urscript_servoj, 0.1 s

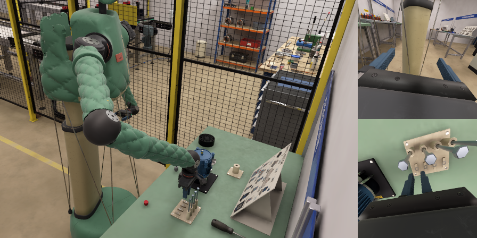R joints 74 64 -114 107 -111 56 -109, 607 -417 71, 0 0 -100, -34 -94 0, 18. L joints -53 50 -14 98 122 -89 29, -27 353 -4, -38 -92 3, -92 37 -10, 110. Torso joints 911. Base. Camera 657 -1449 1036, -10 88 -47, 99 15 7
servoj([1.2921, 1.1148, -1.9980, 1.8695, -1.9379, 0.9743, -1.9000]) # right
rq_move(214) # right
servoj([-0.9173, 0.8713, -0.2441, 1.7168, 2.1285, -1.5479, 0.5055]) # left
rq_move(0) # left
set_torso([0.911])
set_base([0.000, 0.000, 0.0000])

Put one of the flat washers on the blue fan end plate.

servoj([1.2751, 1.1064, -1.9981, 1.8550, -1.9517, 0.9590, -1.8943]) # right
servoj([-0.9182, 0.8713, -0.2440, 1.7169, 2.1280, -1.5477, 0.5042]) # left
